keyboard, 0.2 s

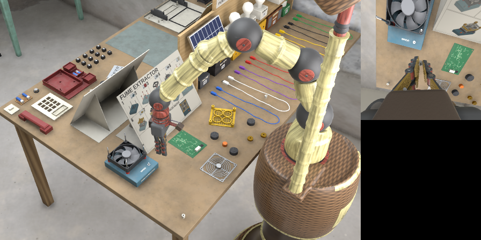R -75 1392 1237, 1 100 0, 36 -1 93, 10. Base. Camera 2323, 0 70 71, 100 0 0

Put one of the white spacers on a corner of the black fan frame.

> a31 r29 w14 x10
